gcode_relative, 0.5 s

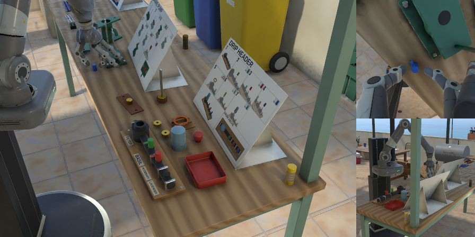R 267 431 40, 4 -2 -100, 96 -29 5, 43, tips 0 -34 175, 30 125 157, 0 32 178, -30 124 157. Base. Camera 584 -1206 942, 3 80 -60, 100 -5 -1

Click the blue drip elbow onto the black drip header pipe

G91 G1 X0.0 Y0.3 Z-7.0 A0.0 B0.0 C0.0 S39.8
M100 (thumb) 0.0 3.1 0.1
M100 (middle) 0.0 -3.0 -0.1
